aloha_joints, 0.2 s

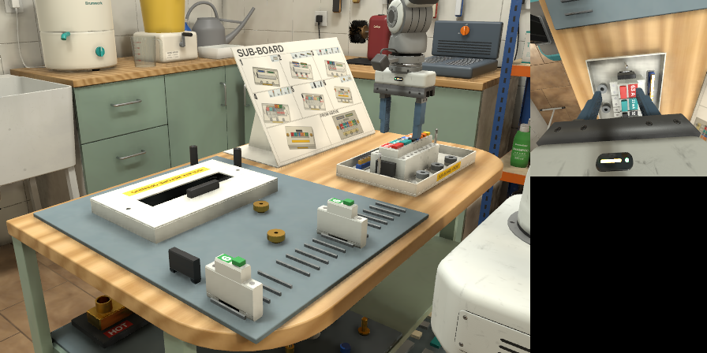R joints 35 25 117 0 39 -123, 437 -267 116, -1 0 -100, 100 -3 -1, 62. Torso joints 506. Base. Camera -10 674 373, 62 -71 -34, -76 -65 -1
[0.615, 0.432, 2.034, -0.006, 0.679, -2.146, 0.56, 0.506, 0.000, 0.000, 0.000]

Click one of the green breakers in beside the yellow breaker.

[0.523, 0.371, 2.137, 0.001, 0.641, -2.061, 0.56, 0.506, 0.000, 0.000, 0.000]
